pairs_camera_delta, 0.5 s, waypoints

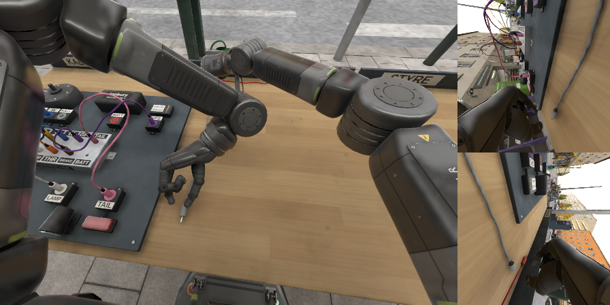R -47 -273 631, 4 -23 97, -100 -7 2, 10, tips 14 30 124, 15 65 126, 6 44 74, -10 40 66, -22 39 59. L -104 100 375, -15 98 14, 98 16 -9, 10, tips 15 -29 124, 15 -64 125, 6 -44 74, -10 -40 66, -21 -39 59. Base. Camera 420, -2 -57 -82

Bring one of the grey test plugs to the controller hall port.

R: position x=+3 y=+29 z=+42 rotation rx=+0.0 ry=-0.7 rz=-1.1 grip=-1 thumb thumb_x=+0 thumb_y=+0 thumb_z=+0 index index_x=+1 index_y=+0 index_z=+0 middle middle_x=+0 middle_y=+0 middle_z=+0 little little_x=+0 little_y=+0 little_z=-1 | L: position x=+1 y=+28 z=+40 rotation rx=-0.1 ry=-0.3 rz=-0.4 grip=-1 thumb thumb_x=+0 thumb_y=+0 thumb_z=+0 index index_x=+0 index_y=+0 index_z=+0 middle middle_x=+0 middle_y=+0 middle_z=+1 ring ring_x=+0 ring_y=+0 ring_z=+1 little little_x=+1 little_y=+0 little_z=+0 | base forward=+0 left=+0 turn_left=+0.0
